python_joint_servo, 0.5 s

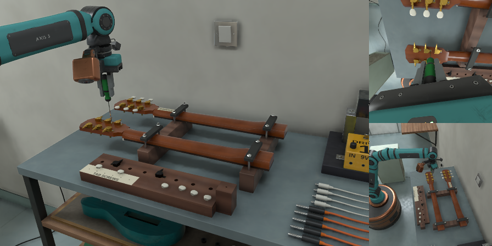R joints 15 14 72 0 93 150, 772 -196 194, 0 0 -100, 24 -97 0, 20. Base. Camera -72 -845 555, 83 37 -42, 39 -92 -4
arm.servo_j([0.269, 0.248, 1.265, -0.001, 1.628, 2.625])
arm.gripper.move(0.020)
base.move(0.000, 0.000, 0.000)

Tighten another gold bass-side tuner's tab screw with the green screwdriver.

arm.servo_j([0.271, 0.250, 1.254, 0.005, 1.641, 2.268])
arm.gripper.move(0.000)
